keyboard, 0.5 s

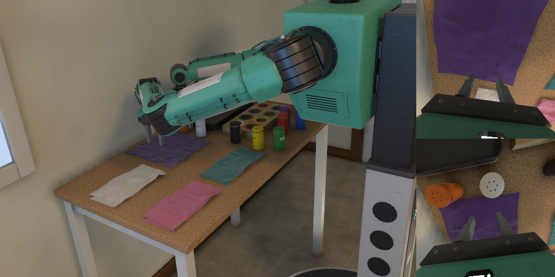R -148 703 1635, 1 100 -1, 81 -1 -59, 50. L -252 703 1496, 0 100 -1, 81 0 -58, 51. Base. Camera 779, -3 43 90, 100 8 0

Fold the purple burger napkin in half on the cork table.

R> a13 f43 w9 e1 L> a13 f43 w9 e1 l1
